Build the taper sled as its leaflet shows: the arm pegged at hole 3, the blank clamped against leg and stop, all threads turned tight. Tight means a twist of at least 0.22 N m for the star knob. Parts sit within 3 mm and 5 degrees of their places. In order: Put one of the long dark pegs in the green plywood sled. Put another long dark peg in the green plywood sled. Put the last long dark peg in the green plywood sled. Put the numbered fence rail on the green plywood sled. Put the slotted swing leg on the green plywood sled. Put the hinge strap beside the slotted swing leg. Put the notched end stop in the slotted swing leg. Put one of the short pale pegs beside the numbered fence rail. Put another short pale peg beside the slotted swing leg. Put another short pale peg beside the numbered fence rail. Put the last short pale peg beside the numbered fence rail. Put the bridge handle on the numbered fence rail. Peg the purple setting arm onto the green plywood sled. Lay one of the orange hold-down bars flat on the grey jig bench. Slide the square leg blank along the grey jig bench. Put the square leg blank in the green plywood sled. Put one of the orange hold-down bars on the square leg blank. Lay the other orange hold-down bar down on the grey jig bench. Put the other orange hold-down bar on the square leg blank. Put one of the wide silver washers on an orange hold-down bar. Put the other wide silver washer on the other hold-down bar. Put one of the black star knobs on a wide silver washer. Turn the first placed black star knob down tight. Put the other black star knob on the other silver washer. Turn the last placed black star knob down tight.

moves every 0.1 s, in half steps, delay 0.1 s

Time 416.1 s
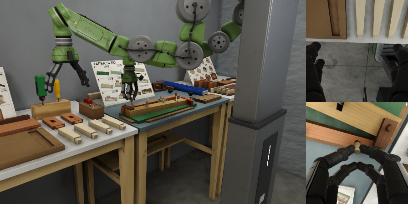C516 R471584577500600500451500413006t519490646i518512646m482505645r482495645e546526560 L422546478500600500572500570126t518574647i518426647m482426647r482574647e494510477

R502510499
R502510499
R504508501
R504508499
R504510499
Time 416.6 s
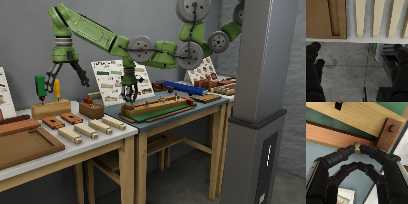C516 R470587577500600500451500413006t519490646i518512646m482505645r482495645e546526560 L422546478500600500572500570126t518574647i518426647m482426647r482574647e494510477

R504510499
R504510501
R504510501
R504508501
hold
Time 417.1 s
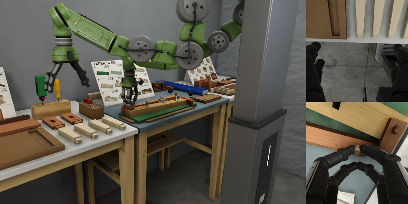C516 R470590577500600500451500413006t519490646i518512646m482505645r482495645e546527560 L422546478500600500572500570126t518574647i518426647m482426647r482574647e494510477

R504502499
hold
hold
Ri500481492m500482491r500518491
Rt500507497i500490497m500491496r500509496
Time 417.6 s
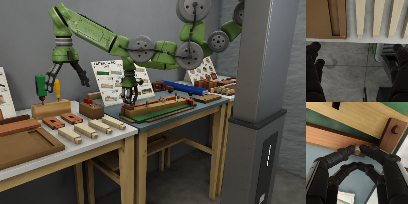C516 R470591577500600500451500413005t519490646i518512646m482505645r482495645e546527560 L422546478500600500572500570126t518574647i518426647m482426647r482574647e494510477

R504500499t500499500i500499500m500500501r500501500
Ri500501500m500501500r500499500
Rt500499500i500501500m500501500r500499500
Rt500498500i500502499m500502499r500498499
R502494501t500497499i500503499m500503499r500497499
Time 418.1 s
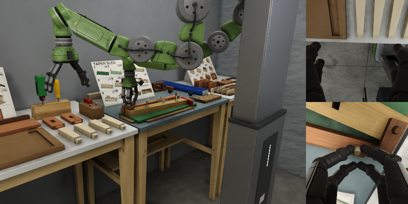C516 R471591577500600500451500413010t519488646i518514647m482507646r482493646e546527560 L422546478500600500572500570126t518574647i518426647m482426647r482574647e494510477

R502480501t500493500i500507500m500510500r500490500
R504462499i500505501m500510501r500490501
R504442499i500502500m500508501
R504428499r500496501
R502438501m500502500
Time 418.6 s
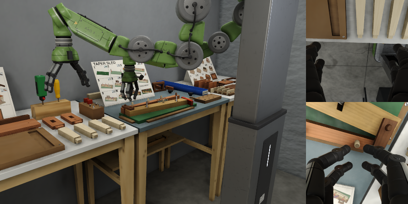C516 R470581577499600500451500413022t519481646i518519647m482517646r482483646e546526560 L422546478500600500572500570126t518574647i518426647m482426647r482574647e494510477

R504458501
R502476501
hold
hold
hold
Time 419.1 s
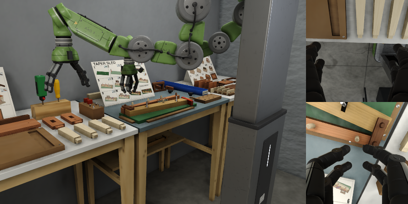C516 R470574577500600500451500413022t519481646i518518646m482519646r482482647e545523560 L422546478500600500572500570126t518574647i518426647m482426647r482574647e494510477

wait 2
B505496500
B512488500
B521478500
R505502512 B529470500
B536464500
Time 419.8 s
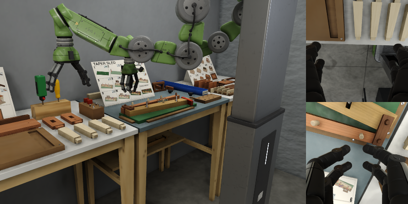C516 R470573583500600501451501413022t519481646i518518646m482519646r482482647e545523567 L422547483500600501572499570126t518574647i518426647m482426647r482574647e495510484

B540459500
B543457500
B545455500
B544456500
B542458500
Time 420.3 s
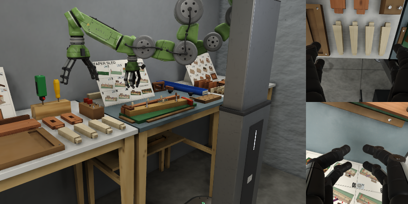C516 R471574613500600500451500413022t519481646i518518646m482519646r482482647e546523599 L423546514500600500572500570126t518574647i518426647m482426647r482574647e495510516

B538462500
B532467500
B525474500
B517482500
B509491500
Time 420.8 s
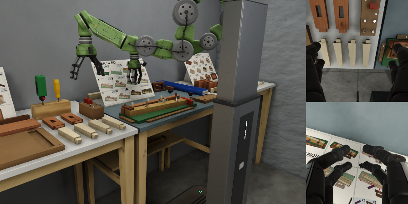C516 R472574644500600499451499413022t519481646i518518646m482519646r482482647e547523626 L423546545500600500572500570126t518574647i518426647m482426647r482574647e496510543

hold
hold
hold
hold
hold
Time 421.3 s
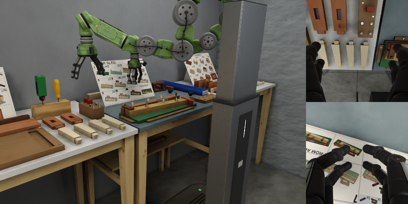C516 R472573645500600500451500413022t519481646i518518646m482519646r482482647e547523629 L423546546500600500572499570126t518574647i518426647m482426647r482574647e496510546

hold
hold
hold
hold
R506498500500498500500t500499500i500502500m500501500r500498500
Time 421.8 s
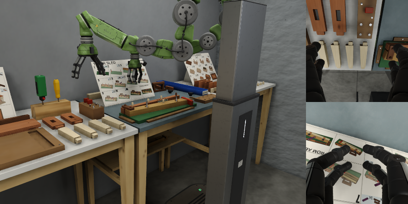C516 R472574647500600500451500413022t519481646i518518646m482519646r482482647e547523629 L423546548500600500572500570126t518574647i518426647m482426647r482574647e496510546

R519500514500492500500t500494500i500507500m500507500r500493500
R537500531500484500500
R558502552500472500500m500505500
R573504564500462500500
R580504569500458500500
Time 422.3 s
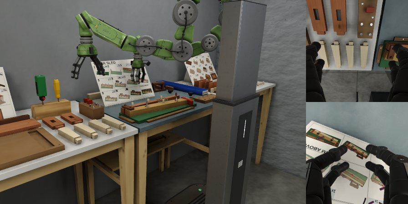C516 R479574653500600500463500407033t519475646i518525646m482525647r482475647e552527632 L423546547500600500572500570126t518574647i518426647m482426647r482574647e496510546

R584504572500458500500
R584504572501458498500
R584504572501456498500
R583504573501456498500
R581506575501456498500
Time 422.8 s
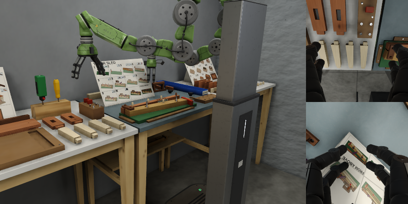C516 R501575672499600500502500400034t519475646i518525646m482525647r482475647e567533638 L423546547500600500572500570126t518574647i518426647m482426647r482574647e496510546

R572506583501456498500
R557506591502456501500
R532506599502458501500
R506506604502462499500
R484504601501466498500
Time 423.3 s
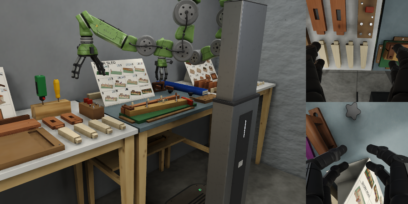C516 R517577696499600500542500409034t519475646i518525646m482525647r482475647e574531647 L423546547500600500572500570126t518574647i518426647m482426647r482574647e496510546

R474506592502472501500
R478512564503482503500
R489518532503490503500
R497512510
hold
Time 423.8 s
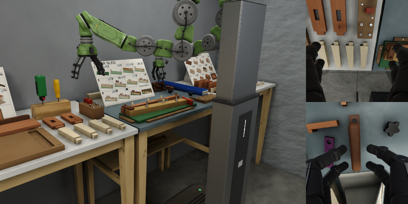C516 R512581717500600499562499421035t519475646i518525646m482525647r482475647e566521661 L423546548500600500572500570126t518574647i518426647m482426647r482574647e496510546

R502498499 L504498499
hold
R500500500500500500500
hold
R502508501
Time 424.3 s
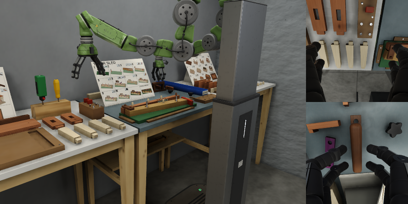C516 R512582717500600500562500421035t519475646i518525646m482525647r482475647e566522661 L423546547500600500572500570126t518574647i518426647m482426647r482574647e496510546

R504524501500498500500
R504532501
R502532501
R502522501
hold
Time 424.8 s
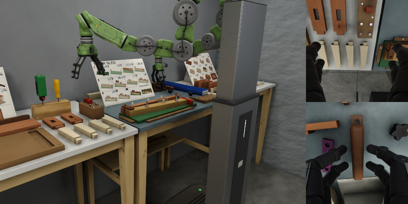C516 R512588718500600500563500422035t519475646i518525646m482525647r482475647e565522662 L423546547500600500572500570126t518574647i518426647m482426647r482574647e496510546

hold
hold
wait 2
Rt500502500i500498500m500497500r500503500
Rt500504500i500496500m500495500r500505500
Rr500505500
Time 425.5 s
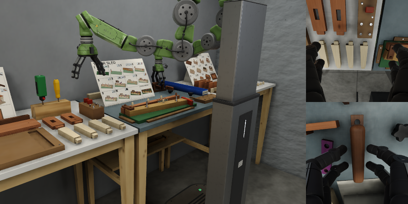C516 R512589718500600500563500422034t519475646i518525646m482525647r482475647e566523662 L423546547500600500572500570126t518574647i518426647m482426647r482574647e496510546

Rt500504501i500496501m500495500r500505500
Rt500504501i500496501m500495500r500505500
Rt500504500i500495500m500495500r500505500
Rt500506500i500494500m500499500r500502500
Rt500502499i500497499m500498499r500503499
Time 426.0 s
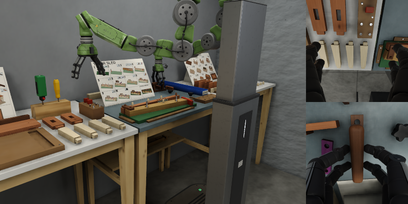C516 R512589718500600500563500422023t519481647i518520647m482519647r482481647e566523662 L423546547500600500572500570126t518574647i518426647m482426647r482574647e496510546

Rt500511495i500483493m500483493r500517493
Rt500520490i500470485m500469485r500530485
Rt500527486i500462478m500462478r500538478
Rr500537479
Rm500463479
hold
Rt500525487
hold
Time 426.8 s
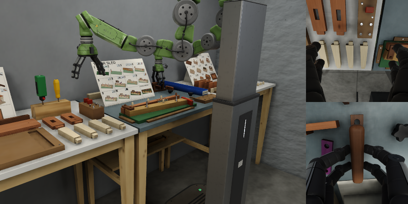C516 R512589718500600500563500422017t519484646i518517646m482517646r482484646e566523662 L423546547500600500572500570126t518574647i518426647m482426647r482574647e496510546

R502488499
R502478499
R504474499
R504478499
R502486499
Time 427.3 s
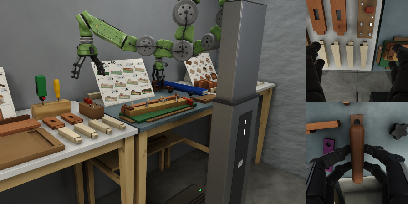C516 R512585718500600500563500422017t519484646i518518646m482517646r482484646e566522662 L423546547500600500572500570126t518574647i518426647m482426647r482574647e496510546

hold
hold
R504498501
hold
hold
hold
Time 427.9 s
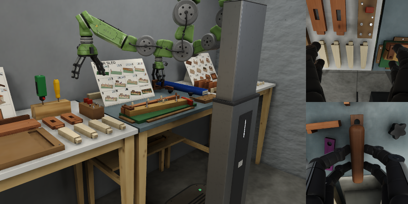C516 R512585718500600500563500422017t519484646i518518646m482517646r482484646e566522662 L423546547500600500572500570126t518574647i518426647m482426647r482574647e496510546

hold
R504498499
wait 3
B498504500
B493513500
B487524500
B485527500
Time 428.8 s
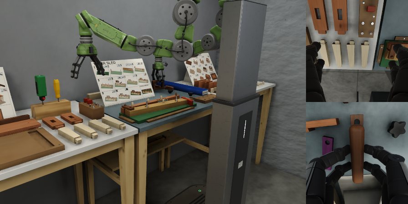C516 R511585715500600499563500422017t519484646i518518646m482517646r482484646e565522659 L423546545500600499572500570126t518574647i518426647m482426647r482574647e495510543

R498490485 B489521500
hold
hold
hold
hold
